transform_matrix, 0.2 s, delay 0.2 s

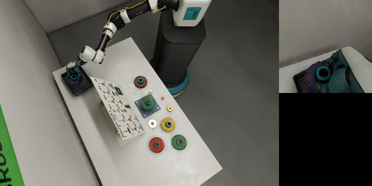R 417 -782 123, 48 -12 -87, -24 -97 0, 23, tips 15 20 124, 15 72 125, 7 45 63, -10 43 56, -22 42 51. Base. Camera 936 -361 1145, -37 2 -93, 0 100 2
matrix: 0.842 -0.238 0.484 0.417 -0.205 -0.971 -0.122 -0.782 0.499 0.003 -0.867 0.123; gripper: 0.023; thumb: 0.015 0.020 0.124; index: 0.015 0.072 0.125; middle: 0.007 0.045 0.063; ring: -0.010 0.043 0.056; little: -0.022 0.042 0.051
base: 0.000 0.000 0.000

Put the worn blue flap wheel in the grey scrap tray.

matrix: 0.854 -0.179 0.489 0.411 -0.154 -0.984 -0.091 -0.781 0.498 0.002 -0.867 0.095; gripper: 0.009; thumb: 0.018 0.040 0.120; index: 0.017 0.053 0.120; ring: -0.010 0.044 0.055; little: -0.021 0.041 0.051
